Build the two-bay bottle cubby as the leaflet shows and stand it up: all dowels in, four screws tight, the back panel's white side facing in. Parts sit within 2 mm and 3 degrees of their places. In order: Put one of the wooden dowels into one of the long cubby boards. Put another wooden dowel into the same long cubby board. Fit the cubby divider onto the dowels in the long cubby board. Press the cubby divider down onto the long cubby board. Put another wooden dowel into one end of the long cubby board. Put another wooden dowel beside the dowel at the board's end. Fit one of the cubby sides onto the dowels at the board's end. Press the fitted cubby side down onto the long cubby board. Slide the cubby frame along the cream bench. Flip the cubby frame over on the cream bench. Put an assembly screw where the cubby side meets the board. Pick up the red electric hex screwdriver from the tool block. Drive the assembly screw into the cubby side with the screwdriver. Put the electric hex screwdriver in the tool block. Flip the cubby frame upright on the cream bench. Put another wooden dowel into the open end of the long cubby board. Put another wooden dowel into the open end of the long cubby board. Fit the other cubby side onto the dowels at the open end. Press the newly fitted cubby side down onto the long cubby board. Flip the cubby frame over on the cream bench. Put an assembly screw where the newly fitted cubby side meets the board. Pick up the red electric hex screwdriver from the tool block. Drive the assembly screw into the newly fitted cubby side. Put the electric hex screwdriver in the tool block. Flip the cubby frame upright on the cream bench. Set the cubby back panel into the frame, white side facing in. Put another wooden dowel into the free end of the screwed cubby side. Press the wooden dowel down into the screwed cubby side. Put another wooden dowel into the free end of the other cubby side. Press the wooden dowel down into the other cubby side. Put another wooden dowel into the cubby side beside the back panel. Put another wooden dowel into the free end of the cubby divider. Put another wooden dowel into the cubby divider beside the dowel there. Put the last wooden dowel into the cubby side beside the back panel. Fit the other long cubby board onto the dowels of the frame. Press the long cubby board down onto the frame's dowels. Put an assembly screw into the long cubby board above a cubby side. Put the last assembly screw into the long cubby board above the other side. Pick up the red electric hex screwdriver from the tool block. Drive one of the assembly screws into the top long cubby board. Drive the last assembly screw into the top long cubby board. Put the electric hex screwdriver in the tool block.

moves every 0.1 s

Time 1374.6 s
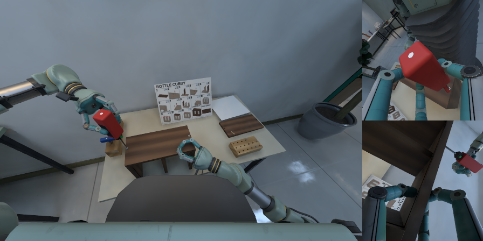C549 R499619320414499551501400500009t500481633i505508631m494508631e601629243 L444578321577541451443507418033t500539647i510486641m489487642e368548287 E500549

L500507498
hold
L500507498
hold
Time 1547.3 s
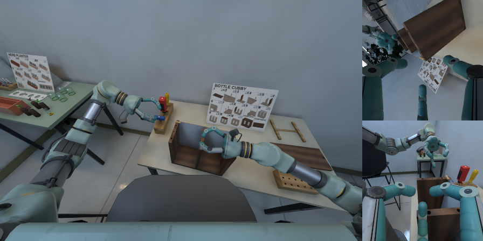C549 R521607319407515533536550579030t500477633i520511633m480512633e631597255 L470606356585550483452587513070t500551647i534481641m466480642e401598302 E500549

L513488497521513511500t500489496i490506492m510506491
L514488497522514511500t500488491i491505495m509505495
L515489497521514512500t500488488i491505498m508505498e506482516
L515489498521515512500t500489489i495503499m505503499e508481517
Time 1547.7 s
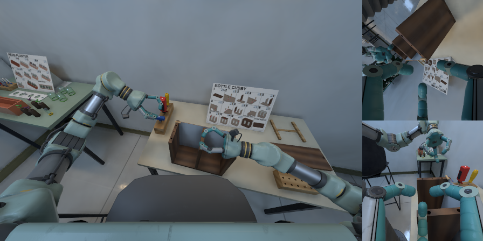C549 R521607319407515533536550579030t500477633i520511633m480512633e631597255 L474603356576563485446574539043t500536639i522487633m478487633e401592306 E500549

L515490497520516512500t500490494i496503500m505503500
L515490497518516512500t500492497i497502500
L515491497517516512500t500494499
L515492497516517511500t500495500
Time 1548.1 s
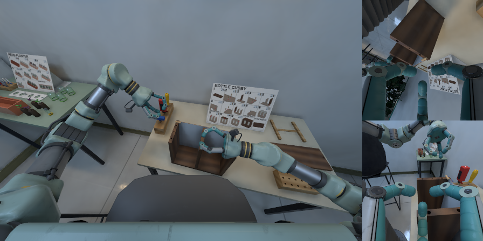C549 R521606319407515533536550579030t500477633i520511633m480512633e631597255 L479601355564575487446557562029t500526632i518490632m482490633e403586311 E500549

L515493497516518512500t500494500
L515494497516519512500t500495499i496502498m504503497
L516495497515520513500t500498500i500499500m501500500
L516496498515520513500
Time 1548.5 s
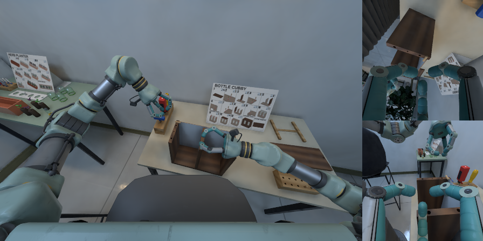C549 R521606319407515533536550579030t500477633i520511633m480512633e631597255 L483600355551585489455538581021t500520632i516491631m484491631e407578316 E500549

L515497498514521513500t500500501i502499501m498499501
R499499499 L515498497513521513500
L514500497512521513500m499500500
L514502497511520513500
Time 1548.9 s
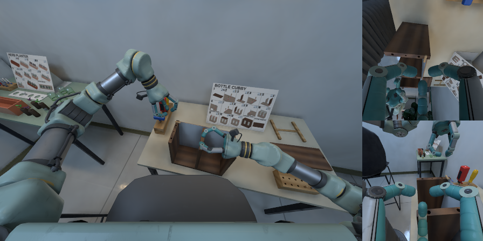C549 R521606319407515533536550579030t500477633i520511633m480512633e631597255 L488599355537593492471520594024t500520633i517490632m483490632e412570321 E500549

L513504497509520513500
L512505497508520513500
L512507498508521513500
L511510498507521513500
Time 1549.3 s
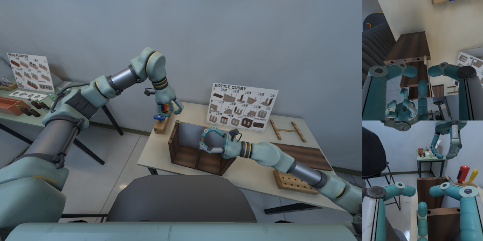C549 R521606319407515533536550579030t500477633i520511633m480512633e630597255 L492601354522597495490507599024t500520633i517490632m483490632e419563325 E500549

L510514498506521513500
L508518498505521513500
L507522497504520512500
L505524498504519511500
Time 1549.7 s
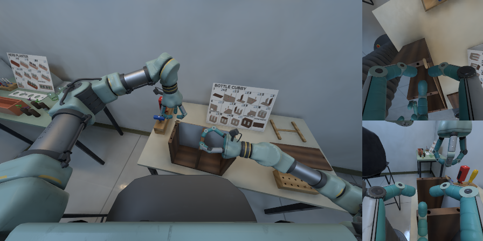C549 R521606319407515533536550579030t500477633i520511633m480512633e630597255 L494607354507600498513501599024t500520633i517490632m483490632e426559327 E500549

L503518498503513508500
L500510499
hold
hold
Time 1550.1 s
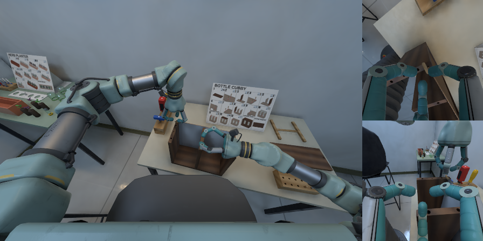C549 R521607319407515533536550579030t500477633i520511633m480512633e630597255 L495612354500600500524500597024t500520633i517490632m483490632e429558328 E500549

hold
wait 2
R498499499 L499499498
R497498499 L498498497
hold
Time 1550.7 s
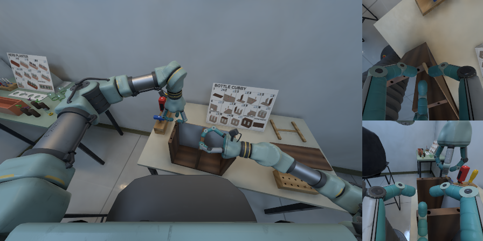C549 R521606320407515533536549579030t500477633i520511633m480512633e630597255 L495612354500600500524500597024t500520633i517490632m483490632e429558328 E500549

hold
hold
hold
L499506500
L499512501
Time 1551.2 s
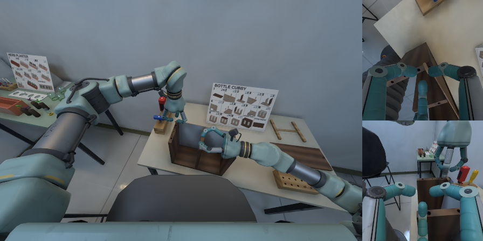C549 R521606320407515533536550579030t500477633i520511633m480512633e630597256 L495613354500600500524500597024t500520633i517490632m483490632e429558328 E500549

L499516501
L499514501e503514499
L499512500
L499509499
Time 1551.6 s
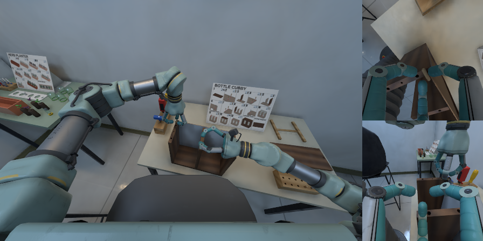C549 R521606319407515533536550579030t500477633i520511633m480512633e630597256 L495617354500600500524500597024t500520633i517490632m483490632e430562328 E500549

L499506498
hold
hold
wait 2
L499499500
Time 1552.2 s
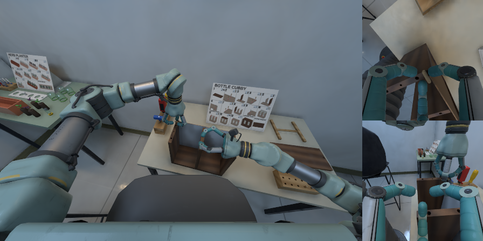C549 R521606319407515533536550579030t500477633i520511633m480512633e630597256 L495619354500600500524500597024t500520633i517490632m483490632e429564328 E500549

L500499500t500495500i497502500m504502500
Li496502500
Lt500495500i496502500m504502500
Lt500496500i496502500m504503500
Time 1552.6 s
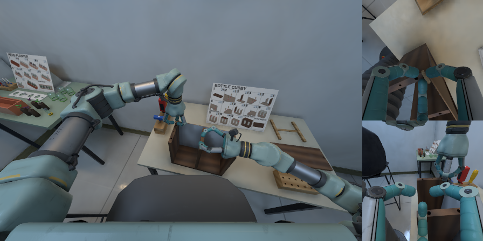C549 R521606319407515533536550579030t500477633i520511633m480512633e630597256 L495619354500600500524500597015t500515633i514492632m486492633e430564328 E500549

Lt500496500i496502500m504503500
Lt500496500i496502500m504503500
Lt500495500i496502500m502501500
Lt500501500i498501500m500500499
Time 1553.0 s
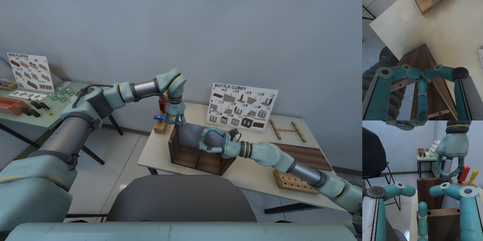C549 R521606320407515533536550579030t500477633i520511633m480512633e630597256 L495619354500600500524500597008t500511634i510493633m489493633e430564328 E500549

Lt500498498i498502498m503502497
Lt500497497i496503496m506504496
Li497502497m504503497
Lt500497498m503503498
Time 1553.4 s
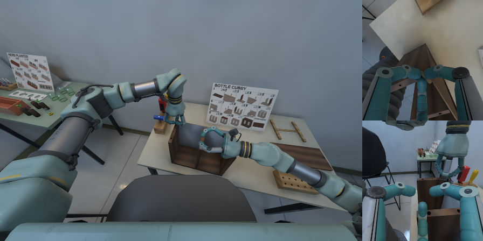C549 R521606320407515533536550579030t500477633i520511633m480512633e630597256 L495619354500600500524500597007t500511632i510494632m491493632e430564328 E500549

hold
hold
hold
hold
